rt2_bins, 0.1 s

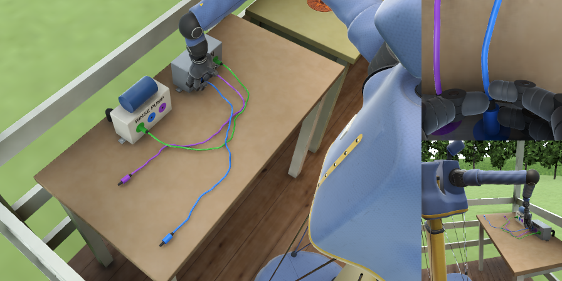R 717 -462 53, 3 -27 -96, 37 90 -24, 3, tips 0 -14 159, 15 5 160, -15 17 160. Base. Camera 242 643 1274, 22 -55 -81, -93 -37 0

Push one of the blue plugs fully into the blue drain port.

0 126 129 128 128 128 128 248 128 118 132 128 139 130 128 135 130 128 128 128
